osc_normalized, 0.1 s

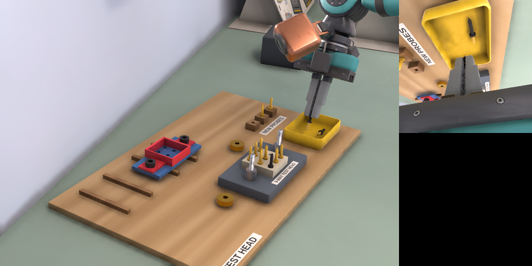R 572 130 68, -1 41 -91, -100 -1 0, 3. Camera 201 1177 575, 46 -76 -46, -84 -53 5

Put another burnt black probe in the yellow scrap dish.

[0.000, 0.001, -0.006, 0.000, 0.000, 0.000, 1.00]
